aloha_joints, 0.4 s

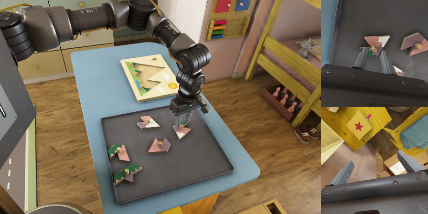R joints -13 136 20 112 -71 41 133, 416 -457 382, 0 0 -100, 0 100 0, 110. L joints 94 43 -114 86 -68 4 -100, 565 379 59, 0 0 -100, -80 -59 0, 32. Torso joints 735. Base. Camera 493 -246 731, -2 72 -70, 99 9 6
[1.642, 0.744, -1.997, 1.493, -1.189, 0.076, -1.753, 0.30, -0.225, 2.367, 0.356, 1.957, -1.246, 0.712, 2.321, 1.00, 0.735, 0.000, 0.000, 0.000]

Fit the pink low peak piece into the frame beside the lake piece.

[1.599, 0.735, -2.003, 1.460, -1.153, 0.059, -1.771, 0.30, -0.225, 2.367, 0.356, 1.957, -1.246, 0.711, 2.321, 1.00, 0.735, 0.000, 0.000, 0.000]
